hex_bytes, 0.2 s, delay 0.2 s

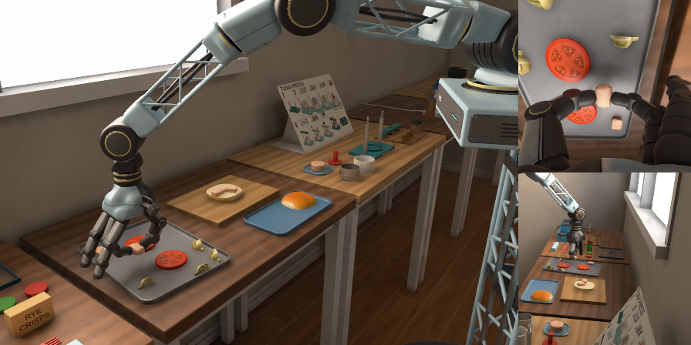R -293 559 931, -1 100 0, -71 0 -70, 21, tips 0 -25 158, 30 108 170, 0 19 160, -30 108 169. Base. Camera 606, 0 36 93, 100 0 0

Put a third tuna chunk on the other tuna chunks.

6BE5457538067FD8C0F5F800800800800800800800800800800800800800800800
